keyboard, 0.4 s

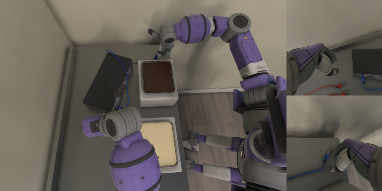R 123 716 543, -22 95 -23, 53 31 79, 40, tips 15 19 125, 23 74 125, 6 74 125, -10 40 66. L -141 550 120, 1 97 26, 98 -6 18, 24, tips 15 -27 124, 24 -66 126, 6 -66 125, -10 -40 66. Base. Camera 749, 3 93 38, 100 -3 0

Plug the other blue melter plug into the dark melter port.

R> a12 f6 w12 L> x1
